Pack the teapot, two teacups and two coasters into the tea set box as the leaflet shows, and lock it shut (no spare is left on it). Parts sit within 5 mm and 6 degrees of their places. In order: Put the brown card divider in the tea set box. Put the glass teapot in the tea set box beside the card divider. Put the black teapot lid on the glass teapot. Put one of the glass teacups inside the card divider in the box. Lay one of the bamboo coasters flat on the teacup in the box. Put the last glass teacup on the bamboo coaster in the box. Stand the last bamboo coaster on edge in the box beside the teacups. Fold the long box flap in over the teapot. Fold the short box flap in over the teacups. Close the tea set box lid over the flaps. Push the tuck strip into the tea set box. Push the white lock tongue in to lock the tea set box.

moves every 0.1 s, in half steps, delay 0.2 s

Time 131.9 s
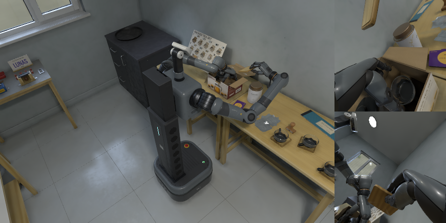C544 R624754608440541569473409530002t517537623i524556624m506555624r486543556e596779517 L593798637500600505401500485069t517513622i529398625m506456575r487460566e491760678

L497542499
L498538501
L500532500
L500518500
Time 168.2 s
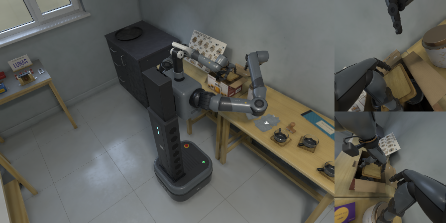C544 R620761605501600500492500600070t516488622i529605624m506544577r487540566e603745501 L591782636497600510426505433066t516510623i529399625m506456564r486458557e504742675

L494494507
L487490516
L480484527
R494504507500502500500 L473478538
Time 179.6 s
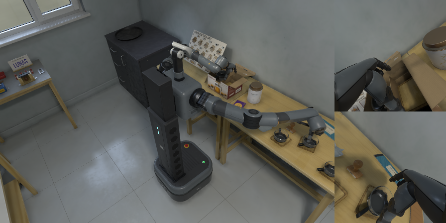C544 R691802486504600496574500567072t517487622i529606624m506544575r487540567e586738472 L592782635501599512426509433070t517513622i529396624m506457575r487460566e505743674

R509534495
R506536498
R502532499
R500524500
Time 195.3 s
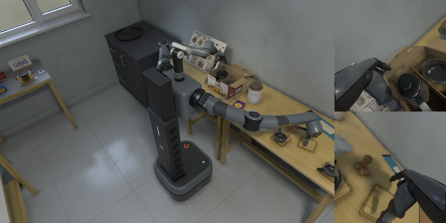C544 R691813489505600497566499575071t517487622i529605623m506544575r487540567e588744473 L577775666500600500413500450070t517513622i529396624m506457575r487460566e468736683

hold
hold
hold
R500500500
hold
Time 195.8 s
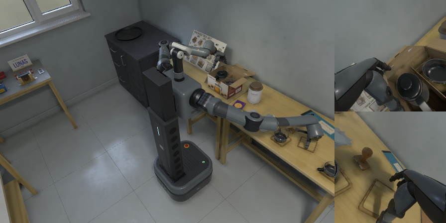C544 R692816487506600496567499574071t517487622i529605623m506544575r487540567e590748476 L577775666500600500413500450070t517513622i529396624m506457575r487460566e468736683

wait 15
R500504500
R500510500501500497500
R500516500
R499522498e502502506
R498526501e507506508
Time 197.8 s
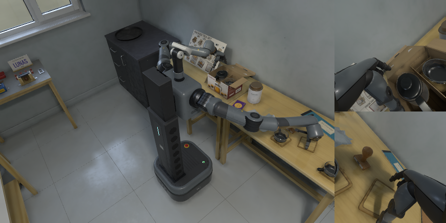C544 R692817487506600496567499574071t517487622i529605623m506544575r487540567e590748476 L577775667500600500413500450070t517513622i529396624m506457575r487460566e468736683

R500524500
R500516500
hold
hold
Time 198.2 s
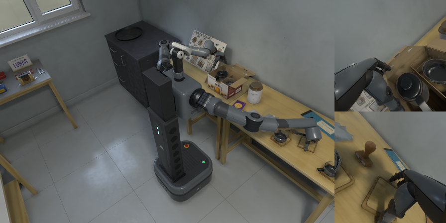C544 R692822487507600496567498574071t517487622i529605623m506544575r487540567e590750477 L577775666500600500413500450070t517513622i529396624m506457575r487460566e468735683

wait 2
R500502500
R500506500
R500508500t501501500
R500508500
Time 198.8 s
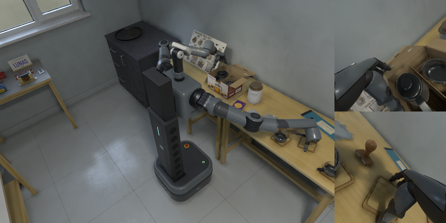C544 R692823487507600496567498574071t517487622i529605623m506544575r487540567e590750477 L577775667500600500413500450070t517513622i529396624m506457575r487460566e468735683

hold
R500510500
hold
Ri500499500
Ri500497501
Rt501502500i499496501
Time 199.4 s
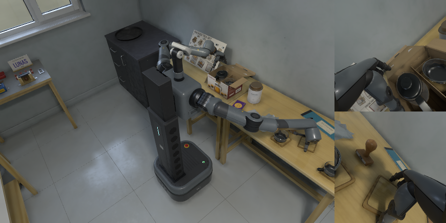C544 R692824487507600496567498574072t517487621i529606623m506544575r487540567e591751478 L576775667500600500413500450070t517513622i529396624m506457575r487460566e468735683

Ri499494502
Rt501503500i499492502
Rt501504501i499491502
Rt501512504i499489503
Rt500512504i499492503
R499512498499500503500t500519504i499487503m500500498r500500498
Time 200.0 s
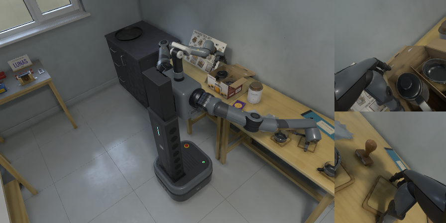C544 R692823487507600496567498574070t517487621i529602624m506544575r487540567e591751478 L576775667500600500413500450070t517513622i529396624m506457575r487460566e468735683

R500514500t500525503i498480502m500500497r500500497
Rt501526502i498476502
Rm500500497r500500497
Rm500500497r500500497
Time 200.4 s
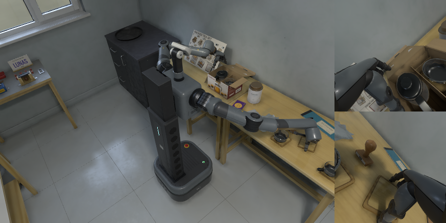C544 R692823487506600496567498574066t516491623i529601625m506544573r487541565e591751478 L576775667500600500413500450070t517513622i529396624m506457575r487460566e468735683

Rm500500497
Rt503523503m500500497r500500497
hold
Rm500500497r500500497
R502504499500500500500
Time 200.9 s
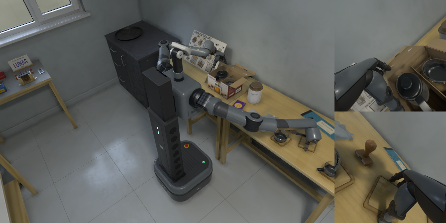C544 R692823487506600496567499574064t515493623i529602624m506544569r487541561e591751478 L576775667500600500413500450070t517513622i529396624m506457575r487460566e468735683

R502506499t504524503m500500497r500501498
R500510500498500501500
hold
R499508498m500501499r500501499
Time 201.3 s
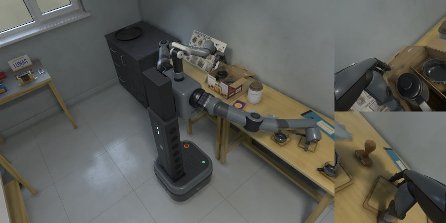C544 R692823487506600496567498574065t515492623i529601624m506544566r487541558e591751478 L576775667500600500413500450070t517513622i529396624m506457575r487460566e468735683

R500504500
R500500500
R499496498
R499490498
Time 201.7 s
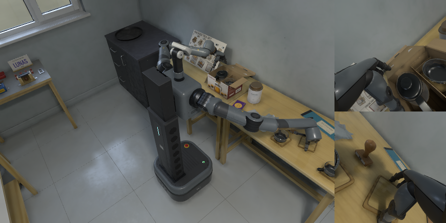C544 R692823487506600496567499574065t516492623i529601624m506545564r487542557e591751478 L576775667500600500413500450070t517513622i529396624m506457575r487460566e468735683

R500490500
hold
hold
hold
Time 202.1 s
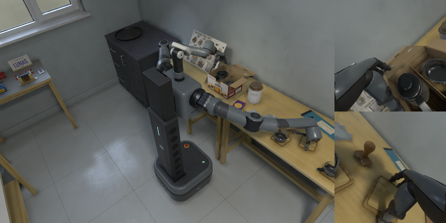C544 R692822487506600496567499574065t516492623i529601624m506545564r486542557e590750477 L577775666500600500413500450070t517513622i529396624m506457575r487460566e468735683

hold
Lm500499510
Lm500490530
Lm500461546
Lm500446539
Lm500449520
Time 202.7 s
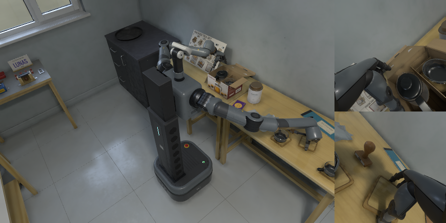C544 R692822487506600496567499574065t516492623i529601624m506545564r486542557e590750477 L577775666500600500413500450070t517512622i529396624m506456587r487460566e468735683

Lm500469503
Lm500486499
hold
R498490501 L503496497t499496501i500504500m500505499
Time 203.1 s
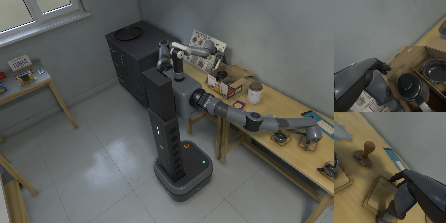C544 R692822487506600496567499574065t516492623i529601624m506545564r486542557e590750477 L577775666500600500413500450096t517512622i529396624m506399626r487460566e468735683

R498472501 L512490491496496501500t499490502i499510501m500511500
R502448506503502501500t504523503i497476503r500501500 L525476480489490504500t499490501i499510500m500512500
R507426514510508503500 L542460465483486506500t500488500i499508499m500513500
R507412531515514505500 L557448453477482508500t500489500i499507499m500512500
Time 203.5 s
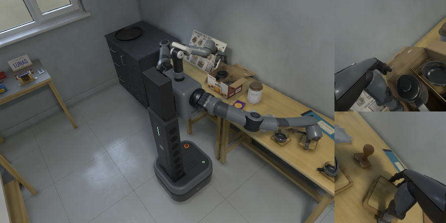C544 R692818487506600496567499574065t516492623i529601624m506545564r486542557e590748476 L578774665499600498414498449087t517506624i528404626m506402624r487460566e470735683

R503404548520518508500 L567440445474478510500t500489500i499510500m500512500
R493406562522520507500 L568434443473476508500t500487500i499511500m500512500
R483414575524520506500 L568434443472478504500t500488500i499511500m500512500e589472465
R472424585525522505500 L570432442469478503500t500490500i499510500m500505500
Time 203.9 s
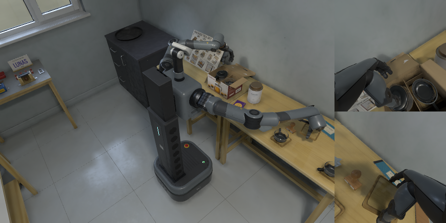C544 R693801494503600505574494567065t517491623i529601625m506545564r486543557e588741474 L589764656495598482422485440064t517494624i527413625m506415625r487460566e488734681

R465436590525522504500 L570434442471478502500t500498500i500505500m500505500
R459446592525522504500 L568436443472480500500t500498500i500504500
R454450596525524504500 L570436440471482498500t500497500
R450458595524524502500 L557450447475484496500i500503499
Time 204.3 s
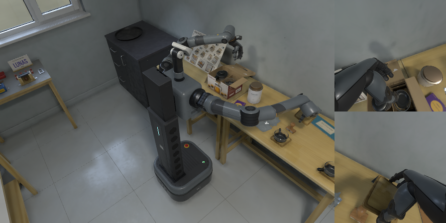C544 R687783515502597524585485551065t517491623i529601625m506545564r486543557e582729469 L606747641497590457434466433041t517483624i526425625m506425625r487460566e507728672

R451466591522522501500 L534484460484490497500t500499500i500501500
R451472586522520501500 L517508470492494496500t500499500
R457478574519518499500 L507520478i500499500
R463482561517516500500t502524502e487482499 L502524482e499506503
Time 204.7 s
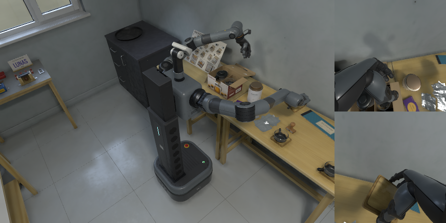C544 R677775535507592539592479533065t517491623i529601625m506545564r486543557e574718467 L617740629502583444440456433036t517480624i526428625m506427625r487460566e518725662

R467484555515514501500 L500524483500500500500
R466486557515514499500 L500518487
R461490561515516499500 L500510494
R459486567516516498500
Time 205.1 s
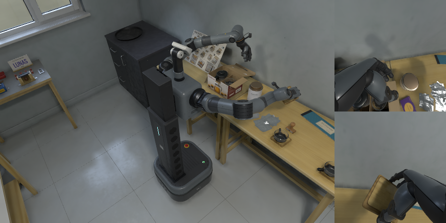C544 R670771547511587547595476521065t517492623i529601625m506545564r486543557e571714467 L617744626503582443440456433036t517480624i526427625m506427625r487460566e519726663

R454484571518518497500
R443484583522522496500
R433484595523524494500
R430486599523526494500
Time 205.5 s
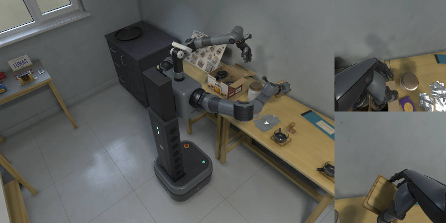C544 R659768563520580556596473504065t517492623i529602624m506545564r486543557e571716466 L618745625503582443440456433036t517480624i526427624m506427625r487460566e519727663

R427488597523528494500
R425490596523528494500e585600556
R423494591521528494500e588610582
R420496589521528492500t502522502i497474502e583612614
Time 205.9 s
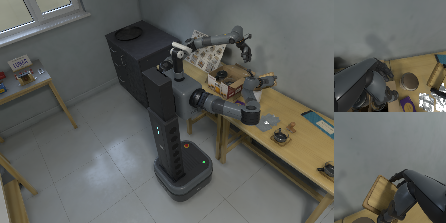C544 R644765585536569563593470480065t517492623i529602624m506545564r486543557e583729470 L617745625503582443440456433036t517480624i526427624m506427625r487460566e519727663

R416498584521528492500e568608637 Le498498501
R416498574519528493500e545600645
R425500556516524492500e518592630
R442502534511516494500e499580594
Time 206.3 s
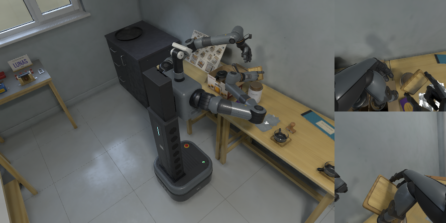C544 R627764604552556564585471457065t516492623i529601624m506545564r486543557e600752494 L618745625503582443440456433036t517480624i526427624m506427625r487460566e519727662

R468502516506510498500e492552552
R487502505e494524524
hold
hold
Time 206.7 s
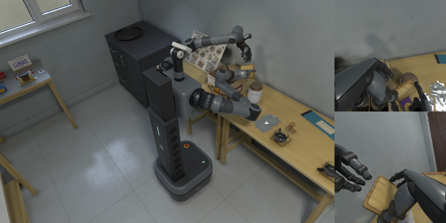C544 R616764611561550562579471445065t516492623i529601624m506545564r486543557e601768515 L617745625503582443440456433036t517480624i526427624m506427625r487460566e519727663

hold
L495502491497500499500t500495500i500504500m500504500
L492506484m500505500
L493512481t500495500i500504500m500505500
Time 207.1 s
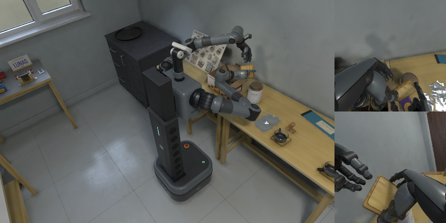C544 R616764610561550562579471445065t516492623i529601624m506545564r486543557e601769515 L617745625503582443440456433036t517480624i526427624m506427625r487460566e519727663

L497518480i500501500m500501500
L499524479t500493499i500503500m500503499r500500499
Rt503521503 L500522483t500496500i500504500m500505500r500500501
L501514491t500496500i500504500
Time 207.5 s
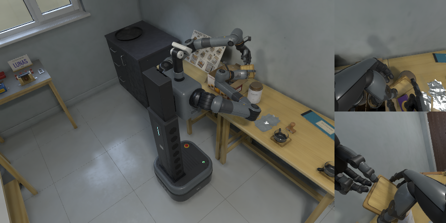C544 R616764610561550562579471446065t516492623i529601624m506545564r486543557e601769515 L616748621504582442440456433026t517474624i526431624m506432625r487460566e518728663

Lt500497500i500504500m500504500r500500501
Lt500496500i500504500m500505500
Lt500496500i500504500m500505500
Lt500496500i500505500m500505500
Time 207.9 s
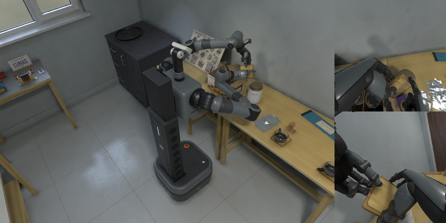C544 R616764610561550562579471446066t516490622i528599625m506545564r486543557e601769515 L617751619504582442440456433016t517469624i525436625m506437624r487460567e519730663

Lt500496500i500505500m500505500
Lt500496500i500505500m500500499
Lt500498500i500505500m500499500
Lt500499500i500502500m500501500
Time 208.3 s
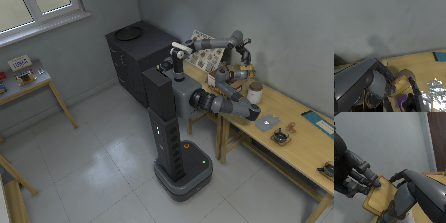C544 R616764610561550562579471446066t516490622i528599625m506545564r486543557e601769515 L617751619504582442440456433007t517465624i525442625m506442625r487460567e519730663

Lt500495498i500503499m500504499r500500499
Lt501489497i500505498m500507498r500500497
Lt501486495i500506497m500507497
Rt503518503i498482503 Lr500500497
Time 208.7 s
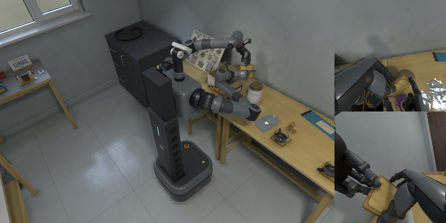C544 R616764610561550562579471446066t516490622i528599625m506545564r486543557e601769515 L617751619504582442440456433005t517464624i524443625m506442625r487460567e519730663

Rt501506501i499494501 Li499507497m500507497r500500497
Rt500499500i500501500 Lr500500497
Rt500498500i500501500 Lr500500497
Ri500501500
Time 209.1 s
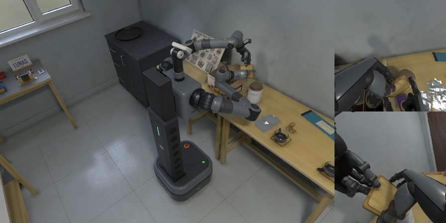C544 R616764610561550562579471446066t516490622i528600625m506545564r486543557e601769515 L617751619504582442440456433003t517463623i524443624m506443625r487460563e519730663

Rt500498499i500501500 Lr500500497
Rt500497499i500504499m500500502r500499501
Rt501497499m500499505r500499505
Rt501500500m500498507 Lr500499498
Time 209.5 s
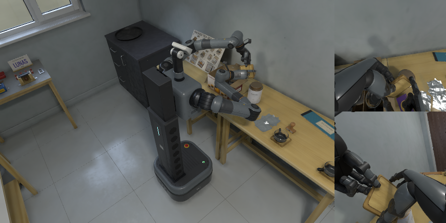C544 R616764610561550562579471446071t516487622i529603624m506545564r486543557e601769515 L617751619504582442440456433003t517463623i524443624m506443625r487460559e519730663

Rm500499508r500499505
Rr500499505
Rt500502501m500500504r500499504 Lr500498499
Rm500500502r500499503
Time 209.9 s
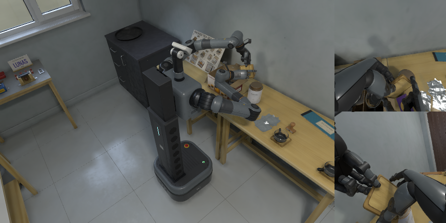C544 R616764610561550562579471446073t517486621i529606623m506543572r487542562e601769515 L617751619504582442440456433003t517463623i524443624m506443625r487459557e519730663

Rr500499502
hold
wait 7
R497498497
R486488486e496510495
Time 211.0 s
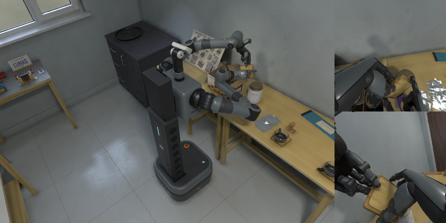C544 R616764610561550562579471446071t517487622i529606623m506544575r487540567e601769515 L617751619504582442440456433003t517463623i524443624m506443625r486457556e519730663

R475478473e489524493
R469472467500498500500e481542494
R470470466496494501500e458584501 L496500501
R494472468486484507500e453584488 L490502508509504501500
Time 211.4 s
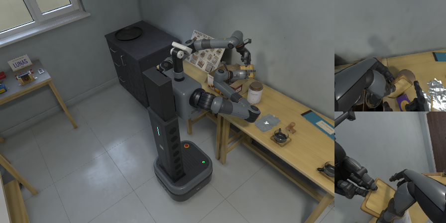C544 R613761607561550562579471446071t517487622i529606623m506544575r487540567e600771514 L617751619504582442440456433003t517463623i524443624m506443625r486457556e519730663

R519474472476472511500e464550466 L482506520522506501500
R531476476470462511500e484510452 L471512532535512498500
R534478477466460513500e498488449 L460518542545516496500
R535480479466460511500e504476458 L453518547551520494500t502488496
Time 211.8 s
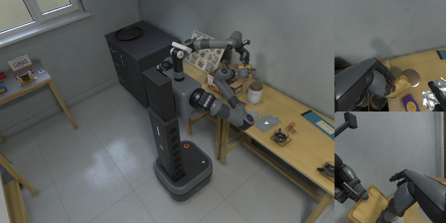C544 R612756601550559563587471459071t517487622i529606623m506544575r487540567e592785511 L614752622502586449439461431003t517463623i524443624m506443625r486457556e517729664

R537484480464460511500e508470463 L453520547550522492500
R537490480463462509500e513460465 L456520542545522490500
R537494480462462508500e516458473 L463518537541522489500
R539500479460462508500 L474514527529516491500
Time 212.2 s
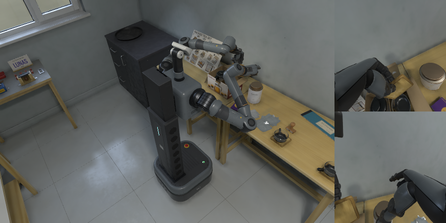C544 R620752595522581555597475499071t517487622i529606623m506544575r487540567e592781502 L604757634503599487426493433003t517463623i524443624m506443624r486457556e509727670

R537502480460464506500 L483508517518510496500
R537508480459464505500 L492504507508504497500
R535514480458464503500 L499502503502502499500
R532516484460468502500 L500500500
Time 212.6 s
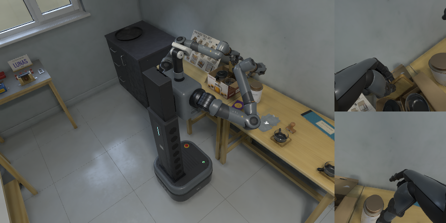C544 R628753590505595532593484532071t517487622i529606623m506544575r487540567e596773498 L599759640508600506420510441003t517463623i524443624m506443624r486457556e501727675

R527516486463474499500
R520514490473480497500
R511510494484488497500
R505504496
